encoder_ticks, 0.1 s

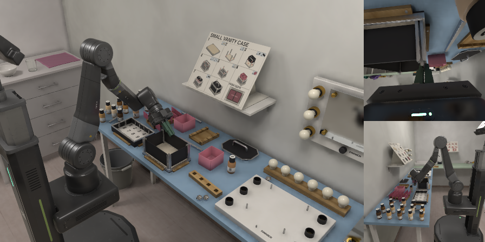R joints -7 29 111 -59 67 137, 462 -160 97, -1 -80 -60, 100 -2 0, 2. Torso joints 245. Base. Camera -386 -1127 908, 60 63 -50, 73 -69 0
1964,2382,3307,1375,2814,3604,2,245,0,0,2048

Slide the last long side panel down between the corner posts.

1965,2396,3316,1364,2801,3625,0,245,0,0,2048
